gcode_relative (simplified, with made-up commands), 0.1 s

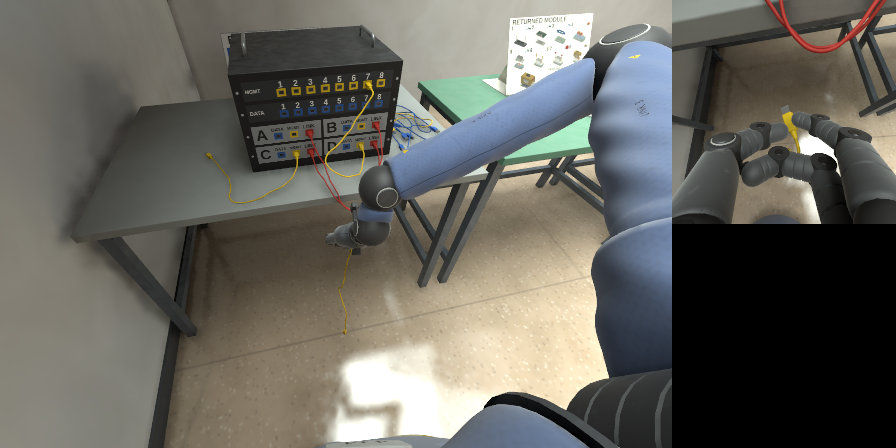R 672 -180 735, 58 6 -81, -13 -98 -16, 0, tips 0 -6 169, 15 19 177, -15 -25 119. Base. Head -14 46. Camera 134 -25 1398, 67 -16 -73, -24 -97 0

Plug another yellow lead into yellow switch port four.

G91 G1 X0.4 Y-0.1 Z4.5
